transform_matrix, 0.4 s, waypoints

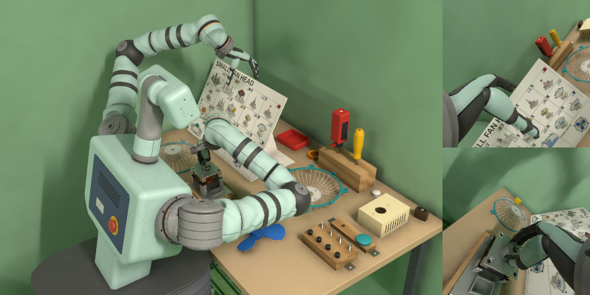R 348 139 108, -2 1 -100, 20 98 1, 21, tips 13 22 104, 20 56 105, 6 57 105. L 554 222 312, 0 0 -100, -99 17 0, 81, tips 13 10 103, 18 -89 104, 3 -90 105. Base. Camera -286 -1021 1006, 43 72 -54, 84 -54 -5
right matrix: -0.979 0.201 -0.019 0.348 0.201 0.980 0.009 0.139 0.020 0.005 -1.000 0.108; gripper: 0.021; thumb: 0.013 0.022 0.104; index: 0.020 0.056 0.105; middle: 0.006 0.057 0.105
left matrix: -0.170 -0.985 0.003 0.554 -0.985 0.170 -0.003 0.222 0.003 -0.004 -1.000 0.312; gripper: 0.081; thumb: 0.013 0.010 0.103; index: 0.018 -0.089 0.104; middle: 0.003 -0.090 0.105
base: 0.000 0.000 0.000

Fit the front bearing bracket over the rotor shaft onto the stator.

right matrix: -0.979 0.201 -0.022 0.348 0.201 0.979 0.000 0.138 0.021 -0.004 -1.000 0.099; gripper: 0.007; thumb: 0.015 0.040 0.099; index: 0.018 0.047 0.102; middle: 0.005 0.049 0.102
left matrix: -0.170 -0.985 0.004 0.554 -0.985 0.170 -0.003 0.222 0.002 -0.004 -1.000 0.312
